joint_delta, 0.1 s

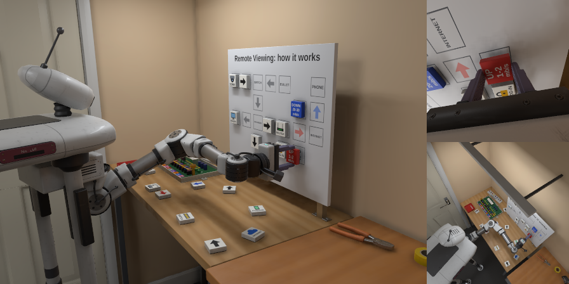R joints 18 116 93 93 154 97 -4, 670 -528 198, 98 -20 0, 0 0 -100, 49. Torso joints 433. Base. Camera -317 -1136 523, 70 68 -23, 69 -72 -3

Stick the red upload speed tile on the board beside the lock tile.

R501501499495499496502491 B500500500
